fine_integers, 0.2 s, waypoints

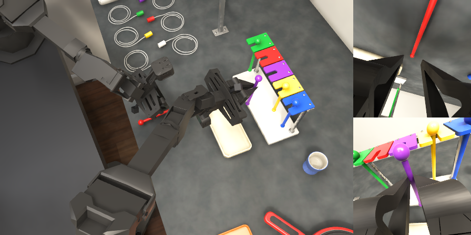R 620 -154 145, 93 0 -37, -2 -100 -5, 7. L 411 -36 64, 49 -7 -87, 2 100 -7, 30. Camera 311 -457 831, 13 42 -90, 89 -44 -8
62023,-15367,14470,-25728,652,-17469,650,41148,-3583,6388,98,26255,-961,2953

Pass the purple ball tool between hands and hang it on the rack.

63094,-14974,14675,-25370,113,-18320,0,41148,-3575,6405,123,26255,-954,2947
